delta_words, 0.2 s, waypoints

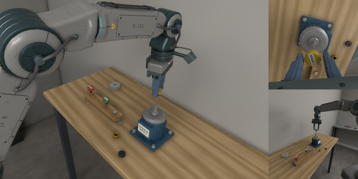R 99 363 551, 2 100 2, -46 2 -89, 38. Base. Camera 1437, 3 55 83, 100 -5 0

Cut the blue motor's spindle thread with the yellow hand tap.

R right 0 cw 30 B500500500
